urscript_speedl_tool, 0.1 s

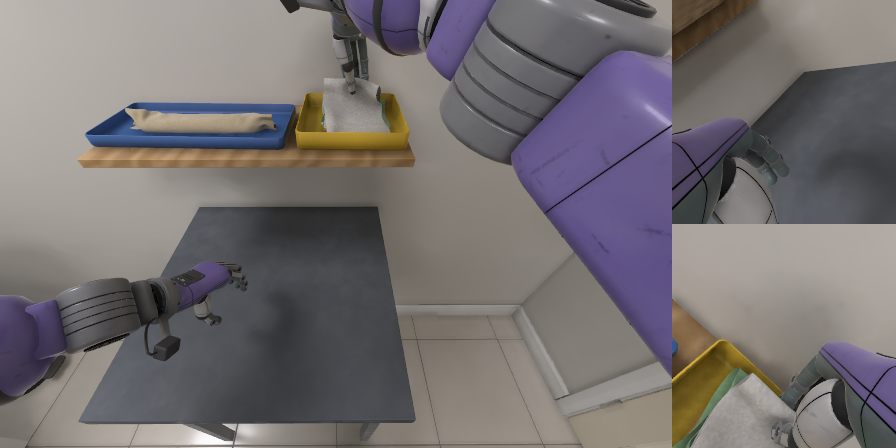R 31 169 559, 19 98 3, -1 -3 100, 0, tips 15 43 122, 21 56 125, 4 57 124, -13 52 122. L -213 473 258, 6 99 13, -42 14 -90, 59, tips 15 -10 124, 21 -84 126, 4 -84 125, -13 -85 121. Base. Head 0 45. Camera 561, 0 70 71, 100 0 0

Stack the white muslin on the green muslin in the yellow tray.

speedl(in_tool([0.007, 0.013, 0.029, 0.00, 0.00, 0.00]), a=5) # right
rq_move(255) # right
set_thumb([0.000, 0.000, 0.000]) # right
set_index([0.000, 0.000, 0.000]) # right
set_middle([0.000, 0.000, 0.000]) # right
set_ring([0.000, 0.000, 0.000]) # right
speedl(in_tool([0.000, 0.000, 0.000, 0.00, 0.00, 0.00]), a=5) # left
rq_move(96) # left
set_thumb([0.000, 0.000, 0.000]) # left
set_index([0.000, 0.000, 0.000]) # left
set_middle([0.000, 0.000, 0.000]) # left
set_ring([0.000, 0.000, 0.000]) # left
set_base([0.000, 0.000, 0.00])
set_head([0.00, 0.00])
